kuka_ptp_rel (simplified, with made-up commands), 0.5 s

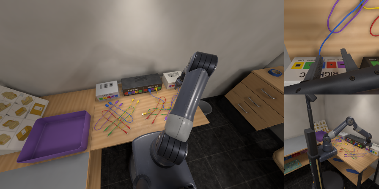R joints 36 58 67 9 50 -60, 538 -316 90, 15 5 -99, -32 95 0, 45. Torso joints 552. Base. Head -12 53. Camera 14 137 770, 59 -12 -80, -20 -98 0

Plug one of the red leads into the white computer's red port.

PTP_REL {A1 -3.79, A2 -10.27, A3 21.48, A4 -0.30, A5 -6.74, A6 -29.10}
